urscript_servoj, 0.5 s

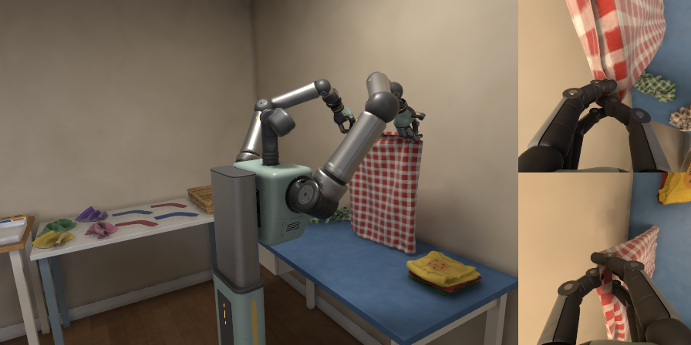R joints 151 22 -119 78 -76 24 -36, 653 -180 1385, 62 -2 -79, -79 1 -62, 0, tips 0 -3 144, 23 -10 141, 0 13 149, -23 -3 144. L joints 151 21 -120 77 -73 26 124, 659 166 1385, 62 -1 -79, -74 34 -58, 0, tips 0 -2 141, 23 7 141, 0 -14 149, -23 6 141. Torso joints 723. Base. Camera -630 -1045 1559, 51 84 -21, 85 -53 -5
servoj([2.6385, 0.3799, -2.0740, 1.3532, -1.3263, 0.4247, -0.6319]) # right
rq_move(255) # right
set_thumb([0.000, -0.003, 0.144]) # right
set_index([0.023, -0.010, 0.141]) # right
set_middle([0.000, 0.013, 0.149]) # right
set_ring([-0.023, -0.003, 0.144]) # right
servoj([2.6385, 0.3581, -2.0933, 1.3396, -1.2781, 0.4547, 2.1722]) # left
rq_move(255) # left
set_thumb([0.000, -0.002, 0.141]) # left
set_index([0.023, 0.007, 0.141]) # left
set_middle([0.000, -0.014, 0.149]) # left
set_ring([-0.023, 0.006, 0.141]) # left
set_torso([0.723])
set_base([0.000, 0.000, 0.0000])

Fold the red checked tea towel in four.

servoj([2.6955, 0.4089, -2.1243, 1.4966, -1.3447, 0.5606, -0.5588]) # right
set_thumb([0.000, 0.019, 0.130]) # right
set_index([0.023, -0.011, 0.140]) # right
set_middle([0.000, -0.010, 0.140]) # right
set_ring([-0.023, -0.009, 0.141]) # right
servoj([2.6872, 0.3961, -2.1203, 1.4889, -1.3137, 0.5656, 2.2374]) # left
rq_move(254) # left
set_thumb([0.000, -0.015, 0.132]) # left
set_index([0.023, 0.007, 0.142]) # left
set_middle([0.000, 0.008, 0.140]) # left
set_ring([-0.023, 0.006, 0.142]) # left
set_base([0.000, 0.000, -0.0003])
